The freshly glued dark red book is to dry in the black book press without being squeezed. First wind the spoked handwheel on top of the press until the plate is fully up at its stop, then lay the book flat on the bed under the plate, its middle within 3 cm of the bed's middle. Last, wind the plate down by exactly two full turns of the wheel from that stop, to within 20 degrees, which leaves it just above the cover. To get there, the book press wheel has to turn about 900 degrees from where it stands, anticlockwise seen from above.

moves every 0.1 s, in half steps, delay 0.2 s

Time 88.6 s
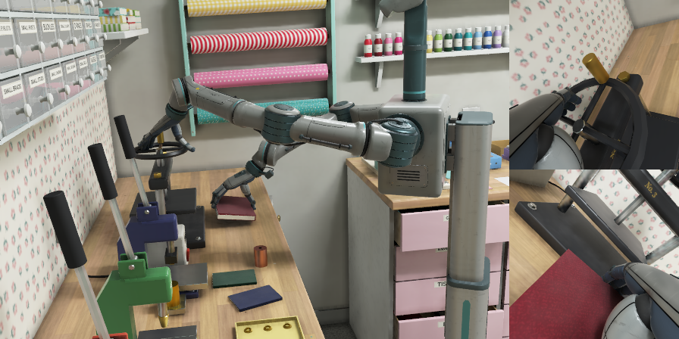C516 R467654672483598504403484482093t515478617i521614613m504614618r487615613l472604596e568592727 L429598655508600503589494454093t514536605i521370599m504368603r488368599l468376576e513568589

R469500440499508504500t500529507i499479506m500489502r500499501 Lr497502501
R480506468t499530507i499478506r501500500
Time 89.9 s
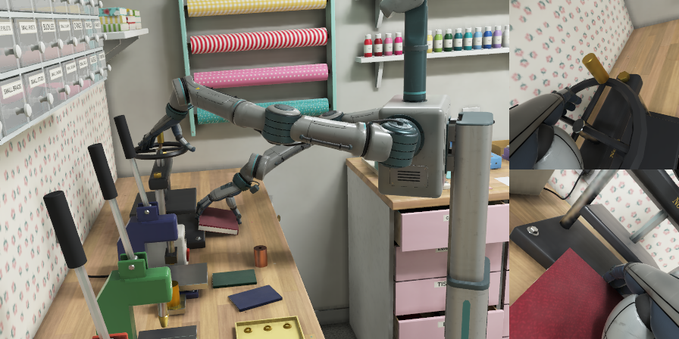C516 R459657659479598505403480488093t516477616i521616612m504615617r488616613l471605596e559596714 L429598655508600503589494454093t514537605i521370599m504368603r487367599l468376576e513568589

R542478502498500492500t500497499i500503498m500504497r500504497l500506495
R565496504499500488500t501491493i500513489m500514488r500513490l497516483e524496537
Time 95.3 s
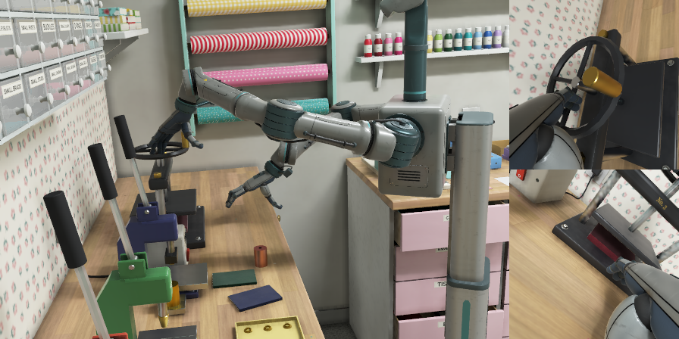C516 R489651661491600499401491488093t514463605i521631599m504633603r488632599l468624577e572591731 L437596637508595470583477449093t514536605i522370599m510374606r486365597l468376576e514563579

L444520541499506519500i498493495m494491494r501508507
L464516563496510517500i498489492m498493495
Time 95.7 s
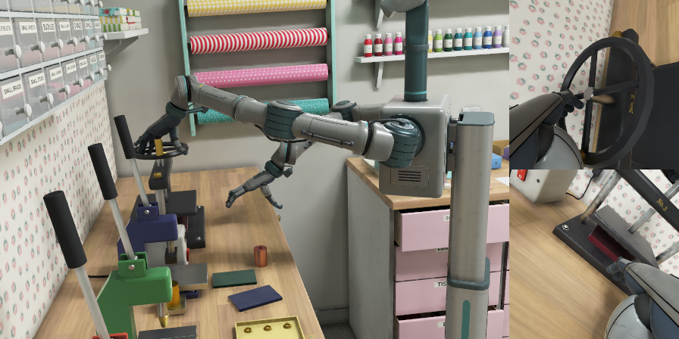C516 R488651660491600500401491488093t514463605i521631599m504633603r488632599l468624577e572591731 L425599642494595469582487445093t514536605i518376603m500367602r487370602l468376576e514565588

L550498562496506499500i504492494
L563494544496504493500i507494496
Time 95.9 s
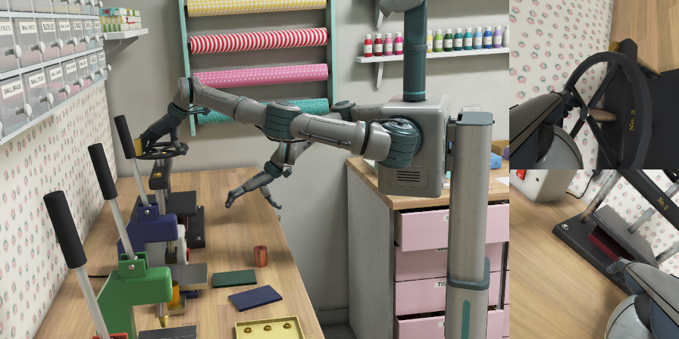C516 R488652661491600499401491488093t514463605i521631599m504633603r488632599l468624577e572591731 L426599650489594467581490443093t514537605i515369598m502367602r488369601l468376576e515567595

L567494520495500489500i508497499
L569492503496498484500i506500501
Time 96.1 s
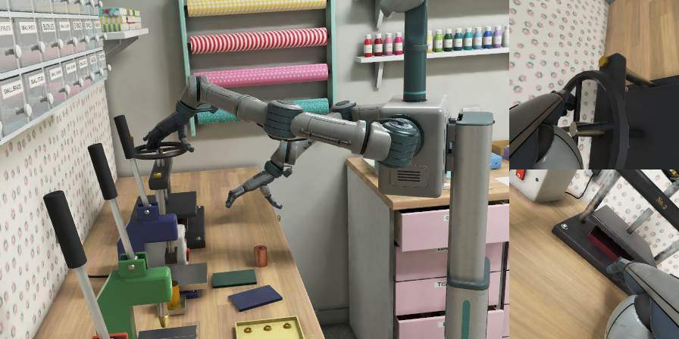C516 R488652661491600499401491488093t514463605i521631599m504633603r488632599l468624577e572591732 L431599654489593466581488442093t514537605i516366595m503367602r487368600l468376576e515566595

L565490486500494482500i507503503
L558490469501492479500i506505504
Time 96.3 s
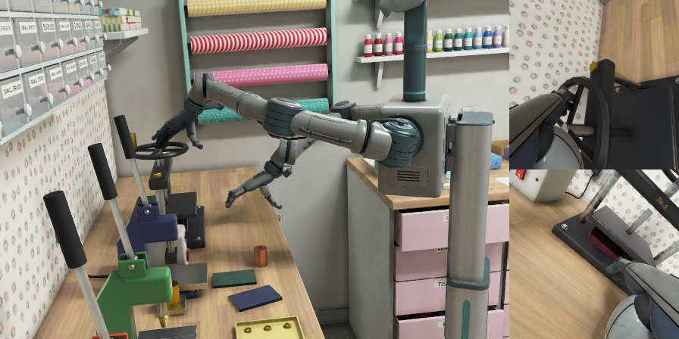C516 R488652661491600499401491488093t514463605i521631599m504633603r488632599l468624577e572591731 L440598655495593465581483444093t514537605i519362593m503366601r487368599l468376576e515563590

L543488450501490479500i502505504m502505503r501502502e499496455
L522488433501490481500i499504503m502506504e499502453
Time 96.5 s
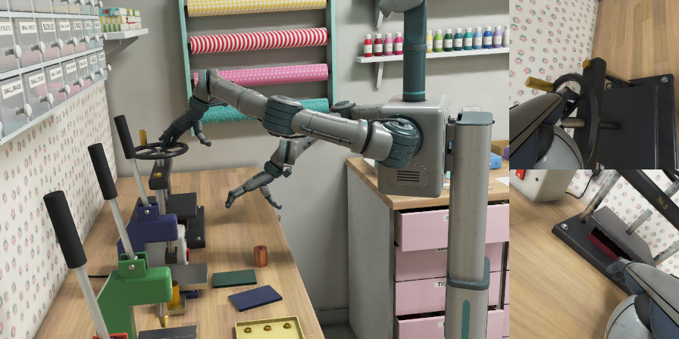C516 R488652661491600499401491488093t514463605i521631599m504633603r488632599l468624577e572591731 L445597652503594465582478447093t514537605i523365596m503363600r486362594l468376576e515561586

L494494427503490487500i497503502m501507504e499504461
L467502432504490493500m498509505r501508508e500504475
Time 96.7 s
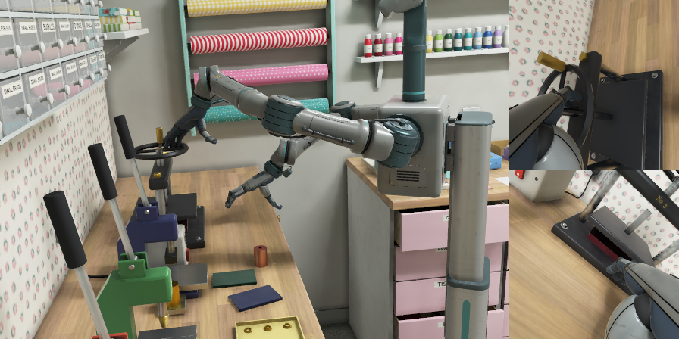C516 R488652661491600499401491488093t514463605i521631599m504633603r488632599l468624577e572591731 L448595647509594466582473449093t514537605i524368598m506363599r487362594l468376576e515561581

L448506447504492501500m497510507r500503503e495510495
R500500500 L436508464502496508500m495509506r500501500
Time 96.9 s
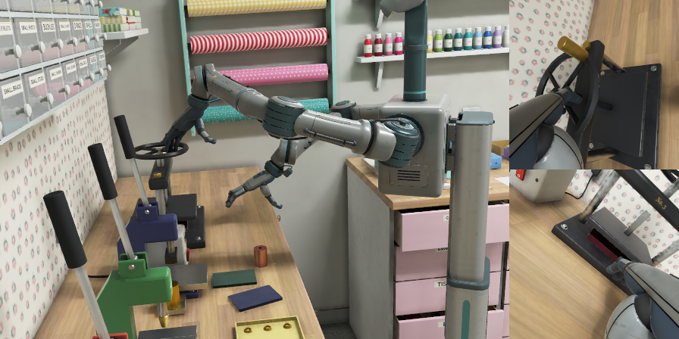C516 R488652661491600499401491488093t514463605i521631599m504633603r488632599l468624577e572591731 L446595640512594468582472450093t514536605i522370599m511365600r488367599l468376576e515562578

L432512484501498512500m494504503
L430514501500502516500m493499500r501502501
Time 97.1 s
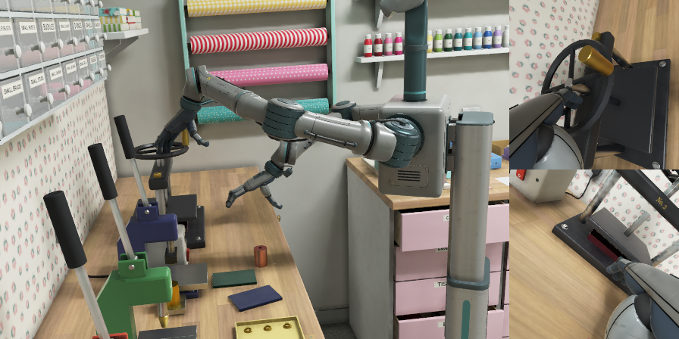C516 R489652661491600499401491488093t514463605i521631599m504633603r488632599l468624577e572591731 L442595637511594469583474450093t514536605i523370599m511372605r487367599l468376576e514563578

L434516518499506519500m493495498r501503503
L441518537497508521500i497493495m493492496r501505505
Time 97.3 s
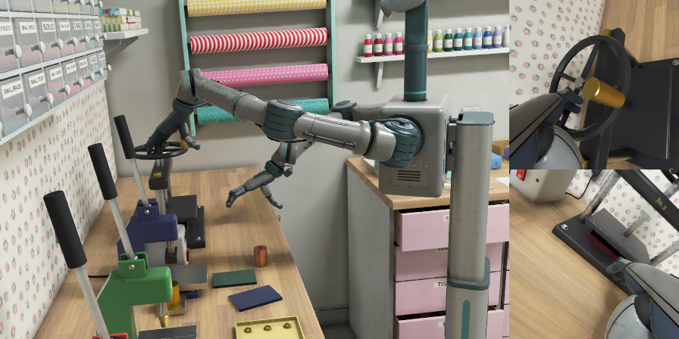C516 R489651661491600499401491488093t514463605i521631599m504633603r488632599l468624577e572591731 L433596637504595469583479448093t514536605i524376603m507378608r487364596l468376576e514564582

L456516556497508519500i497488492m494490495
L483512572497510513500i499485490m499494497
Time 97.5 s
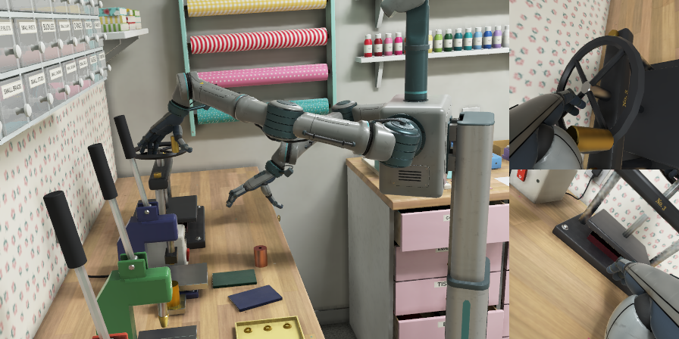C516 R489651660491600500401491488093t514463605i521631599m504633603r488632599l468624577e572591731 L428598640496595468582485445093t514536605i521380606m503373606r488366598l468376576e514565587

L515506577496510507500i502486490m502497499r499500500e505508536
R500500502 L544500567494508501500i503490491m503499499r500499499e504500516
